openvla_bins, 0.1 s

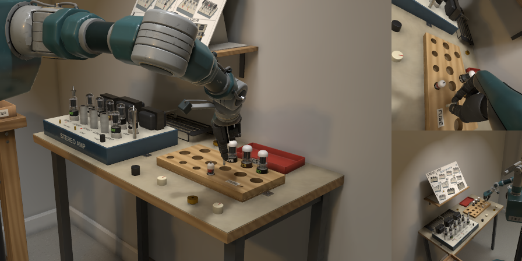R 74 61 1304, 14 94 32, -11 -31 94, 0, tips 14 40 125, 16 57 126, 6 44 66, -10 41 59, -21 38 54. Base. Camera 1361, 1 -95 -31

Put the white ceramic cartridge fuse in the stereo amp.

113 122 138 128 122 129 0 128 128 128 128 128 128 128 128 128 128 128 128 128 128 128 128 128 128
